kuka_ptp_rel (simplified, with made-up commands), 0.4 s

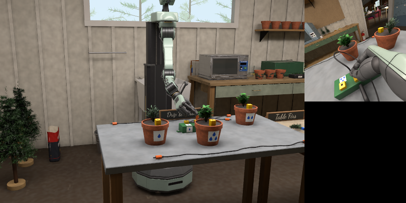R joints 21 31 58 37 -37 24, 843 -154 105, 55 59 -60, 72 -70 -3, 0, tips 23 45 149, 23 59 149, 8 53 85, -13 48 76. Torso joints 685. Base. Camera 2306 -1011 543, -91 36 -21, 36 93 0

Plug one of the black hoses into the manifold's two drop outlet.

PTP_REL {A1 -0.12, A2 0.57, A3 -2.63, A4 1.54, A5 1.62, A6 -1.93}
SET_thumb({thumb_x -0.3, thumb_y 2.4, thumb_z -0.1})
SET_index({index_x 0.6, index_y -1.8, index_z -0.8})
SET_ring({ring_x 0.0, ring_y 1.1, ring_z -0.6})
